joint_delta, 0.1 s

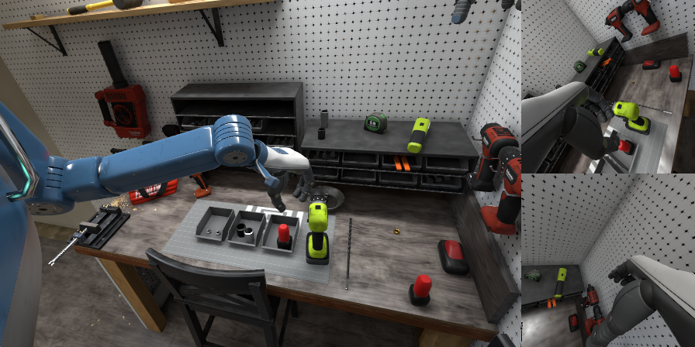R joints 92 -4 -79 53 -126 80 -122, 914 177 697, 0 0 -100, 100 0 0, 136, tips 21 -16 175, 30 148 177, 6 149 178, -18 150 173, -40 147 146. L joints -9 36 -13 123 6 -72 38, 565 342 282, 3 7 -100, -99 -14 -5, 43, tips 21 -34 176, 34 -99 177, 9 -99 178, -14 -57 94, -31 -55 84. Torso joints 746. Camera 268 -152 791, 33 75 -58, 87 -47 -11

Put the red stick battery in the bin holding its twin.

R500500500500500500500500t500500500i500500500r500500500 L568482450474538496451500t500500500m500500500r500500500l501500500
